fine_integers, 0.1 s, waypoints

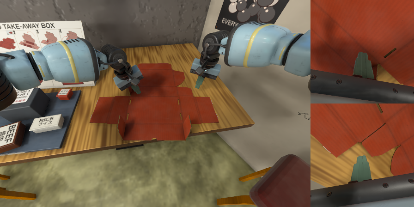R 681 -207 50, 4 4 -100, 41 91 5, 0. L 658 83 35, 16 -29 -94, -41 85 -33, 0. Base. Head 0 50. Camera 226 0 457, 64 0 -77, 0 -100 0
68108,-20742,5049,6484,30465,762,0,65754,8332,3499,-6683,29380,-4947,0,0,0,0,5,8736

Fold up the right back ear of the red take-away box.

68939,-21115,5051,6540,30664,337,0,67960,8009,3111,-6462,28588,-3541,0,1,11,6,-52,8754
